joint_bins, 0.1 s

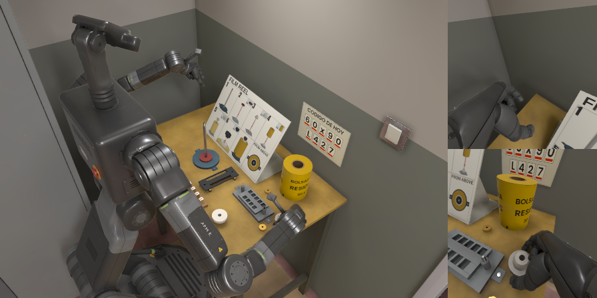R joints 3 54 -21 91 77 -36 5, 425 -325 16, -2 45 -89, 100 5 0, 40, tips 15 8 125, 15 83 125, 6 44 74, -10 40 66, -21 39 60. L joints 31 47 -21 106 23 -83 91, 549 366 228, 42 -27 -87, -54 -84 0, 36, tips 15 -12 125, 16 -83 125, 6 -44 74, -10 -40 66, -22 -39 60. Torso joints 381. Base. Camera -234 -826 1097, 45 59 -67, 79 -61 0

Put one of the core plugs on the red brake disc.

128 128 128 128 128 128 128 95 128 130 128 128 127 128 128 128 128 128 128 128 128 128 128 128 128 128 128 128 128 128 97 128 128 128 128 128 128 128 128 128 128 128 128 128 128 128 128 128 128 128
